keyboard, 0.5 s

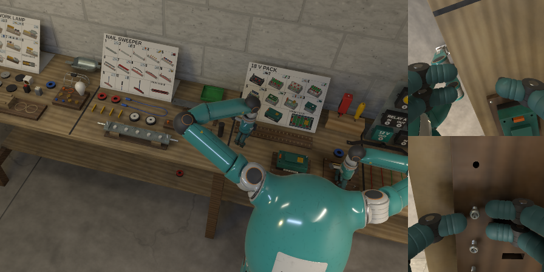R 729 1467 985, 0 100 0, 16 0 99, 16, tips 0 -17 129, 12 16 131, -12 16 131. L 263 1313 1099, 0 100 0, 56 0 83, 33, tips 0 26 129, 12 -24 131, -12 -24 131. Base. Camera 1485, 5 76 65, 100 -6 0

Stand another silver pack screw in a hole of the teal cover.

R> x11 thumb 0 6 0 index 0 -7 0 middle 0 -6 0
